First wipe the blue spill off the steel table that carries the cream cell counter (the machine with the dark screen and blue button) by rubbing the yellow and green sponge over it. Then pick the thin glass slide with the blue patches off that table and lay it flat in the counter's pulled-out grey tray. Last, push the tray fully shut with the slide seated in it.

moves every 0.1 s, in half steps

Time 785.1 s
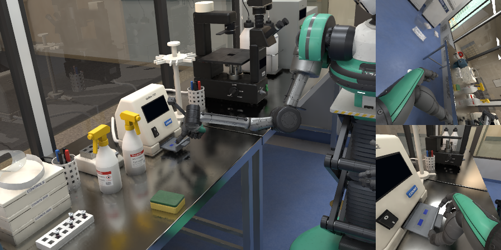C524 R482674618451581532556501583044t515507619i515587620m506544574r490540565l478540558e572648589 L604633483419513558550463578096t515512623i521394624m504394625r487393622l472396602e714651528

R525524484522500531500l500500501
R516530488520500528500e541524523
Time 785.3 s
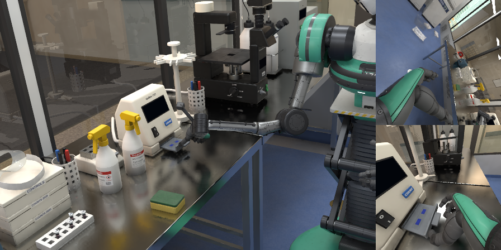C524 R484676617442572538555500583044t515507619i515587620m506544574r490540565l478540559e579651590 L604633483419513558550463578096t515512623i521394624m504394625r487393622l472396602e714651528

R511532491518500524500r500500501e525522532
R507526496513502520500l501499501e515516526
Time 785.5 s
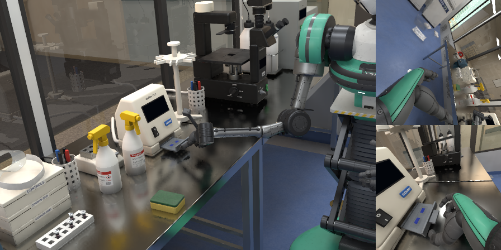C524 R484679617437564543556499583044t515507619i515587620m506544574r490540566l478540559e582653593 L604633483419513558550463578096t515512623i521394624m504394625r487393622l472396602e714651528

R503520498508500514500
R502508499504500507500
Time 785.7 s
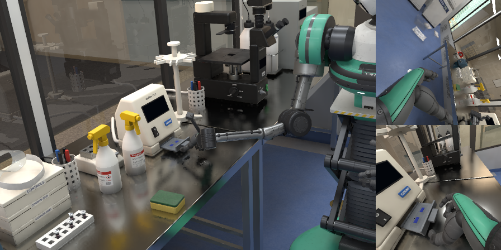C524 R484681617434560544556500583044t515507619i515587620m506544574r490540566l479539560e583654595 L604633483419513558550463578096t515512623i521394624m504394625r487393622l472396602e714651528

hold
R500500500
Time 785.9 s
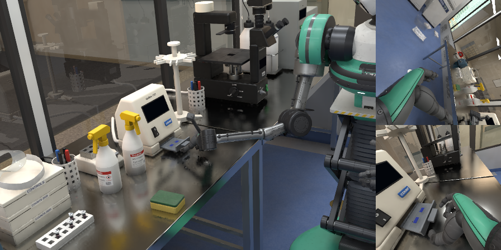C524 R485681617434560545556500583044t515507619i515587620m506544574r490540566l479539560e583655595 L604633483419513558550463578096t515512623i521394624m504394625r487393622l472396602e714651528

hold
R497500502
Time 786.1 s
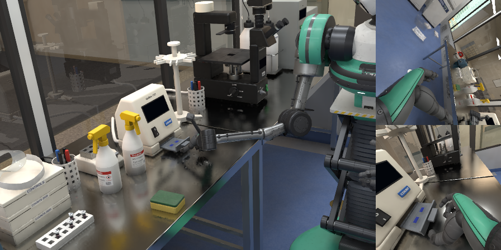C524 R484681617434560545556500583044t515507619i515587620m506544574r490540566l479539560e583655595 L604633483419513558550463578096t515512623i521394624m504394625r487393622l472396602e714651528

R488498511
R475498521
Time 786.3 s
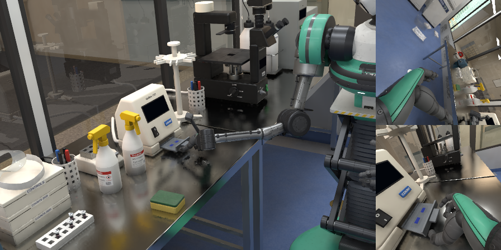C524 R483681618434560545556500583044t515507619i515587620m506544574r490540566l479539560e582654595 L604633483419513558550463578096t515512623i521394624m504394625r487393622l472396602e714651528

R466498526
R462500526
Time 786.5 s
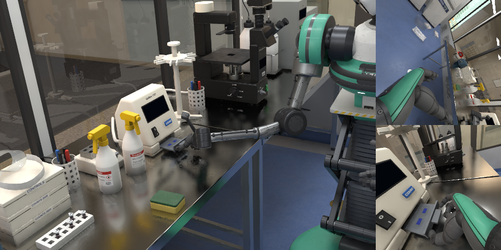C524 R479681621434560545556500583044t515507619i515587620m506544574r490540566l479539560e579654596 L604633483419513558550463578096t515512623i521394624m504394625r487393622l472396602e714651528

R462498526
R465498527
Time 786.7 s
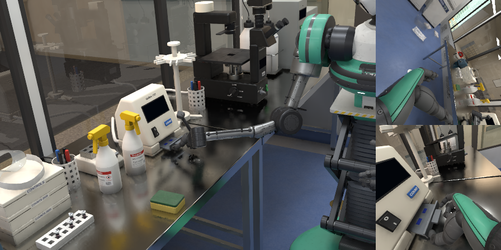C524 R475680623434560545556500583044t515507619i515587620m506544574r490540566l479539560e575653597 L604633483419513558550463578096t515512623i521394624m504394625r487393622l472396602e714651528

R465498527
R468498525t500499500
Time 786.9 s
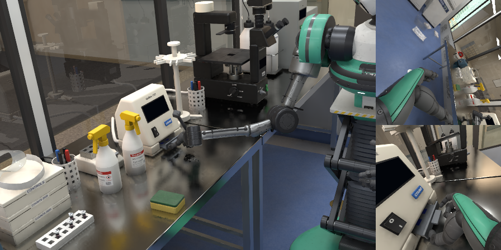C524 R471680626434560545556500583044t515507619i515587620m506544574r490540566l479539560e572652598 L604633483419513558550463578096t515512623i521394624m504394625r487393622l472396602e714651528

R474498519
R481500515
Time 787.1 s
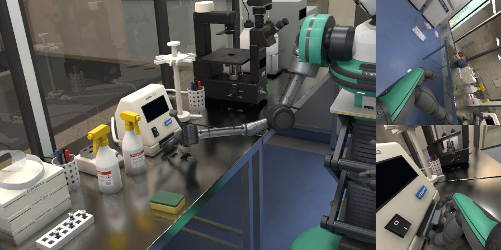C524 R469680628434560545556500583044t515506619i515587620m506544574r490540566l479539560e569651599 L604633483419513558550463578096t515512623i521394624m504394625r487393622l472396602e714651528

R484500512
R485500511
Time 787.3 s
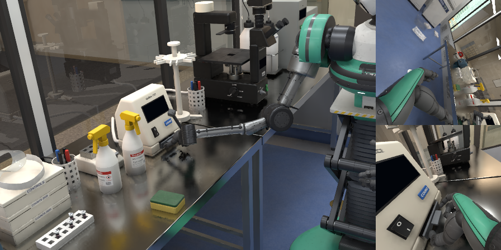C524 R468680629434560545556500583044t513507619i515587620m506544574r490540566l479539560e568650599 L604633483419513558550463578096t515512623i521394624m504394625r487393622l472396602e714651528

hold
Rt503500500
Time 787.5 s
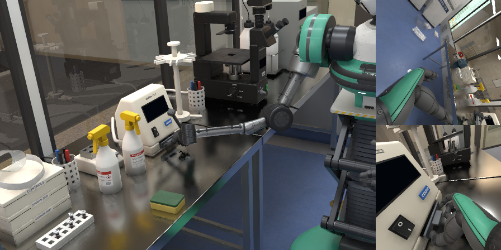C524 R467680629434560544556500583044t512507619i515587620m506544574r490540566l479539560e567650599 L604633483419512557550463578096t515512623i521394624m504394625r487393622l472396602e714651528

Rt504500500
Ri501499500 L498500501
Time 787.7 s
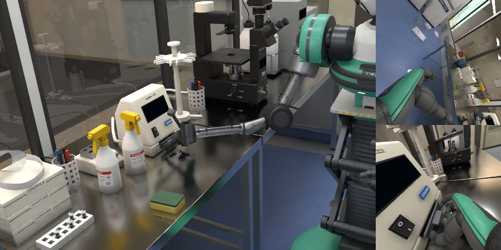C524 R467680629434560544556500583044t512507619i515587620m506544574r490540566l479539560e568650599 L604633483419513558550463578096t515512623i521394624m504394625r487393622l472396602e714651528

R497500504t505498502i501502504
R512494493t506491506i501505506
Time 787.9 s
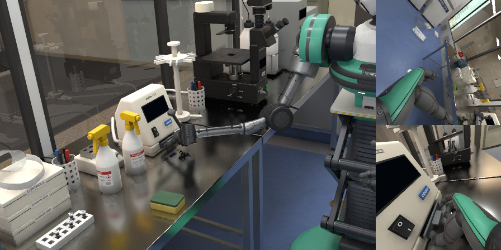C524 R468680629434560545556500583045t513506620i515588622m506544574r490540566l479539560e568650599 L604633483419513558550463578096t515512623i521394624m504394625r487393622l472396602e714651528

R530484481t506486505i501513505
R548462466
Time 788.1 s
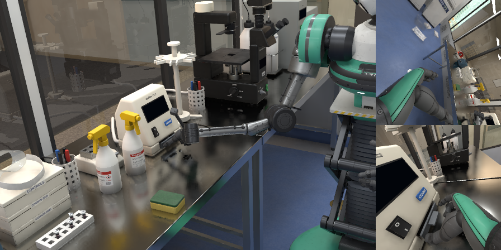C524 R471678627434560544556500583060t518496624i515597626m506544574r490540566l479539560e570651599 L603633483419513558550463578096t515512623i521394624m504394625r487393622l472396602e714651528

R558438460t499495500i500505500
R556424464t497500500 L502498499
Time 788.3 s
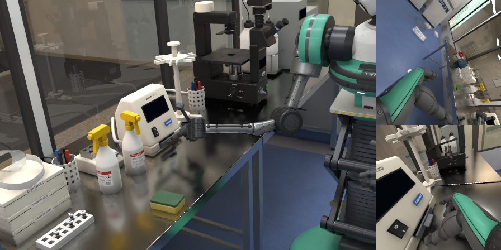C524 R477671622434560544556500583064t518493624i515600626m506544574r490540566l479539560e575653597 L604633483419513558550463578096t515512623i521394624m504394625r487393622l472396602e714651528

R547424469
R534438479
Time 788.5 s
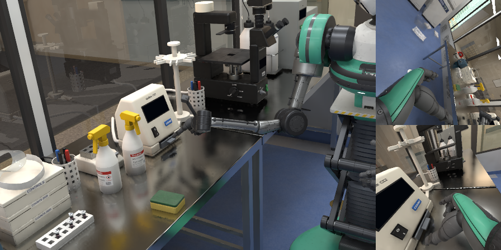C524 R482663619434560544556500583063t516494624i515600626m506544574r490540566l479539560e579653595 L604633483419513558550463578096t515512623i521394624m504394625r487393622l472396602e714651528

R523456485
R512478493
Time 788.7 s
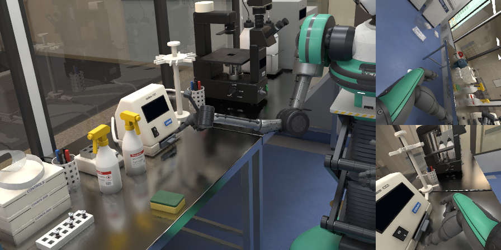C524 R484659618434560544556500583063t516494624i515600626m506544574r490540566l479539560e580653594 L604633483419513558550463578096t515512623i521394624m504394625r487393622l472396602e714651528

hold
hold
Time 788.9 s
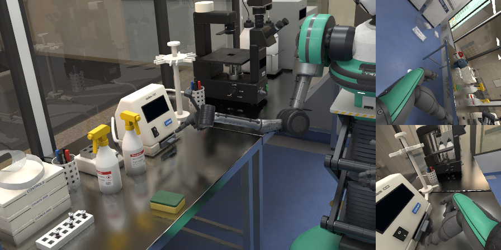C524 R484659618434560544556500583063t516494624i515600626m506544574r490540566l479539560e581653593 L604633483419513558550463578096t515512623i521394624m504394625r487393622l472396602e714651528

R500500500
hold
